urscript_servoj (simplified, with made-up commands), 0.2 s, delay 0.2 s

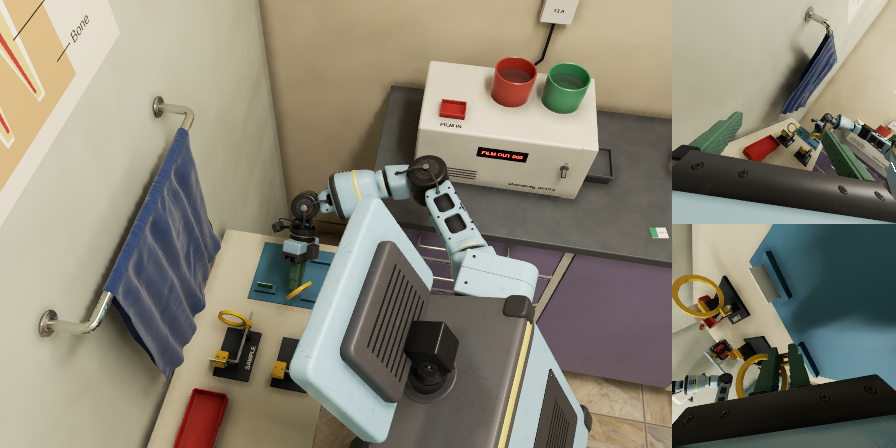R joints 113 59 -98 88 -47 66 18, 518 -260 51, -11 69 -71, -13 -72 -68, 14. L joints 33 50 48 113 -61 78 -15, 422 435 338, 65 -76 -7, -71 -64 29, 110. Torso joints 361. Base. Camera 114 406 1426, 23 -52 -82, -93 -37 -2
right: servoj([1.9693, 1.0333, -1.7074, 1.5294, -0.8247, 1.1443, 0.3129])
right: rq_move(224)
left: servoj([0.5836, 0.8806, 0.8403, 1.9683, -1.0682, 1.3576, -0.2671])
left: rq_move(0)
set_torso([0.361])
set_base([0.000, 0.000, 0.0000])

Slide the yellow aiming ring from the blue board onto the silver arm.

right: servoj([2.0086, 1.0793, -1.7829, 1.6565, -0.8261, 1.0665, 0.8217])
right: rq_move(255)
set_base([0.000, 0.000, -0.0002])
